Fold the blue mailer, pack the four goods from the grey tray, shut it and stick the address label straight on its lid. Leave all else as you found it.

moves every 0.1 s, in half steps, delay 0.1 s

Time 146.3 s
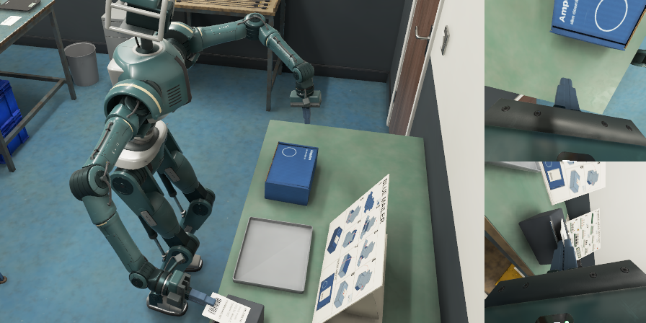C540 R475796448593517466516402494000e393724493 L560789646515599496405515526000e509717707

R486438525e436466518
R498452544
R515474569500498500500
R532492589
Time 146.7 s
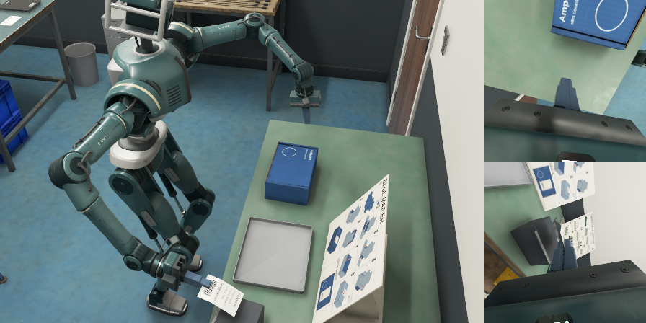C540 R474786458593518467517402494000e382718497 L560789646515599496405516526000e509717707

R542500597500498500500
R541502600
R540502603500498500500
R539502601
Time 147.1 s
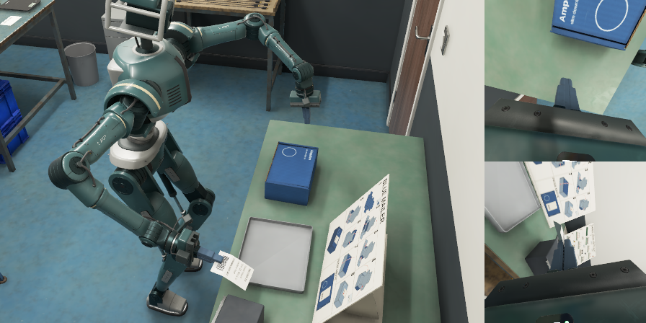C540 R483786479593518468517402494000e384719496 L560789646515599496405515526000e509717707

R541502600500498500500
R541502600
R541502600500498500500
R542502602500496500500
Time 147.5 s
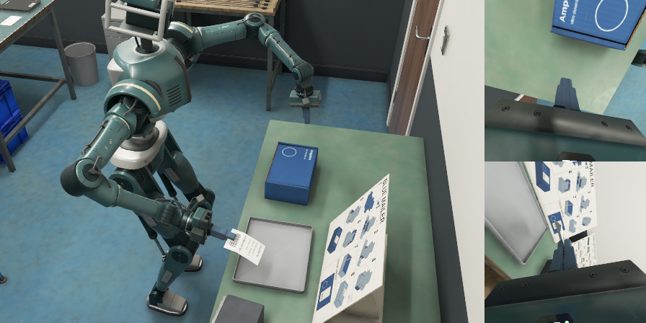C540 R493786501593517469516401494000e394724493 L560789646515599496405515526000e509717707

R541502600
R541500600
R541500600501498502500e591544502
R539502601
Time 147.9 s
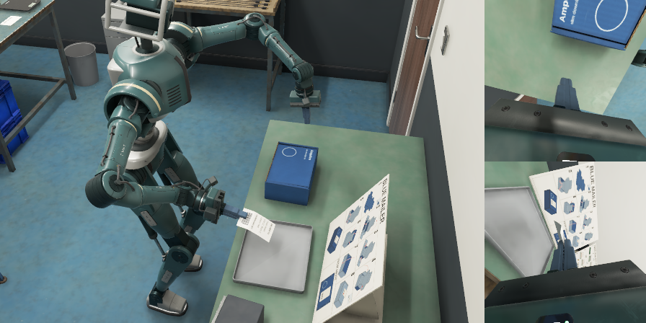C540 R502787523594518471517402494000e411733492 L560789646515599496405515526000e509717707

R541500600498498501500
R540502603500498500500
R542502602500498500500
R541502600500498500500e600548548
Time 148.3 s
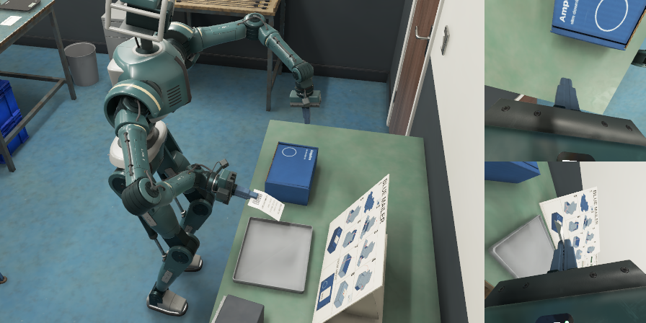C540 R511787545594518472517402495000e433745498 L560789646515599496405515526000e509717707

R539502601500498500500e598542555
R542498602e591544564
R541500600500498500500e581542571
R539500601e574536576
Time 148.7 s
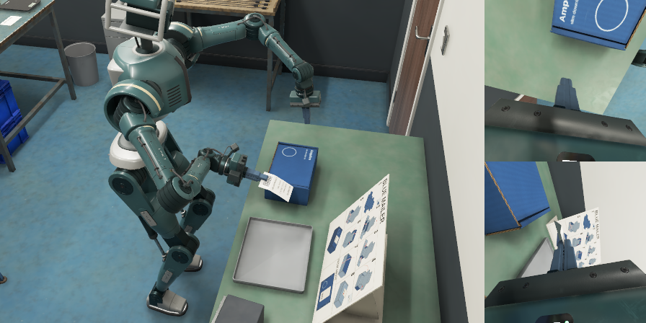C540 R520787566595517473517402495000e453754512 L560789646515599496405515526000e509717707

R539500601500496500500e568532582
R541502600e560528584
R541502600e555524588
R536500593500498500500e546520585
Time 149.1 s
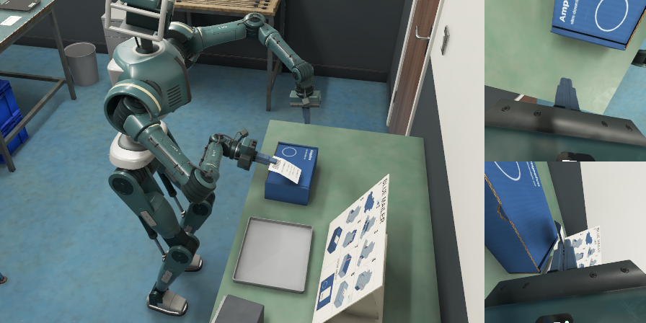C540 R529787588595517474517401496000e467761530 L560789646515599496405515526000e509717707

R522500558
R508500520
hold
R499500498
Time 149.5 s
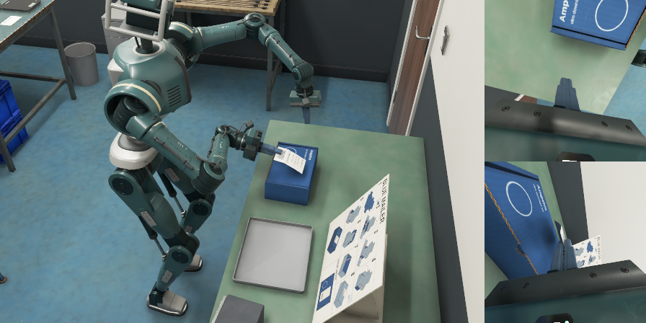C540 R532787596595517475517401496000e470762537 L560789646515599496405515526000e509717707

hold
hold
R507512506500498500500 L492504460
R513524510 L486508419
R510530509 L483508401499500498500
